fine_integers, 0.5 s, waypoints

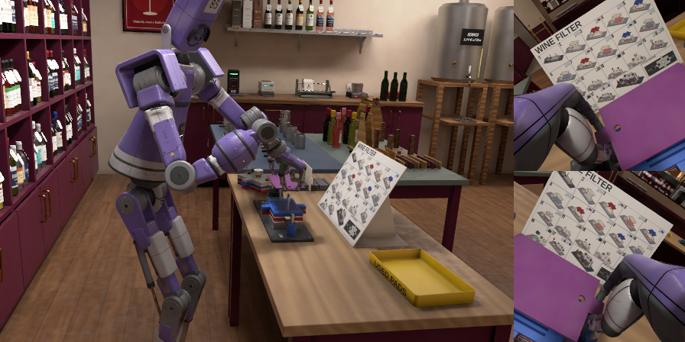R 474 -93 164, -4 7 -100, 91 41 0, 11, tips 15 28 124, 15 66 125, 7 44 68, -10 41 61. L 399 77 164, 3 -9 -100, -91 -40 0, 12, tips 15 -27 124, 15 -65 125, 6 -44 69, -10 -41 60. Base. Camera 750 -1629 618, -24 94 -25, 97 26 4
47356,-9306,16418,-16682,-25796,-640,1146,1498,2830,12408,1511,6598,12500,667,4353,6842,-971,4139,6085,39865,7673,16358,25854,-16847,1145,1196,1522,-2736,12419,1527,-6510,12497,634,-4355,6863,-1006,-4109,6035,0,0,0

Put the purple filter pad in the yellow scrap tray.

47374,-9382,16322,-16623,-25765,-770,0,1518,3202,12323,1543,6254,12420,656,4349,6897,-969,4142,6077,39882,7596,16344,25935,-16919,1205,0,1522,-3084,12344,1563,-6130,12415,656,-4372,6830,-1008,-4110,6025,1646,-3739,215
